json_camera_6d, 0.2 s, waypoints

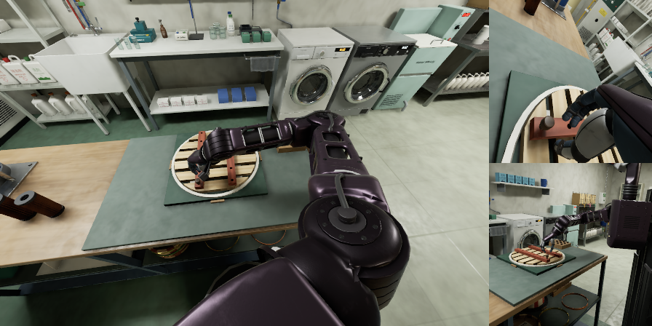R -148 35 560, -1 62 78, -87 -39 30, 25, tips 12 21 104, 20 58 106, 5 58 105, -9 34 53, -19 33 47. Base. Head -38 52. Camera 570, 0 -62 -78
{"arm": {"position": [-0.148, 0.035, 0.560], "rotation": [-0.496, 0.677, -0.543, -0.868, -0.395, 0.301], "gripper": 0.025, "thumb": [0.012, 0.021, 0.104], "index": [0.020, 0.058, 0.106], "middle": [0.005, 0.058, 0.105], "ring": [-0.009, 0.034, 0.053], "little": [-0.019, 0.033, 0.047]}, "base": [0.000, 0.000, 0.000], "head": [-0.668, 0.900]}

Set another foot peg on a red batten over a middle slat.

{"arm": {"position": [-0.110, 0.006, 0.583], "rotation": [-0.584, 0.632, -0.509, -0.812, -0.464, 0.355], "gripper": 0.026, "thumb": [0.012, 0.020, 0.105], "index": [0.020, 0.058, 0.106], "middle": [0.005, 0.059, 0.105], "ring": [-0.009, 0.034, 0.055], "little": [-0.018, 0.034, 0.047]}, "base": [0.001, 0.000, 0.000], "head": [-0.664, 0.899]}
